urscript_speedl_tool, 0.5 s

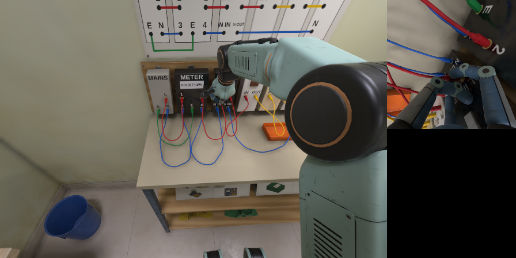R 116 409 571, 1 92 40, 3 -40 92, 17, tips 0 28 101, 11 -2 129, -11 2 130. Base. Camera 535, 0 72 70, 100 0 0

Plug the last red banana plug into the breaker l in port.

speedl(in_tool([0.000, 0.000, 0.000, 0.00, 0.00, 0.00]), a=5)
rq_move(189)
set_thumb([0.000, -0.001, -0.003])
set_index([0.046, 0.027, 0.031])
set_middle([-0.057, 0.023, 0.037])
set_base([0.000, 0.000, 0.000])
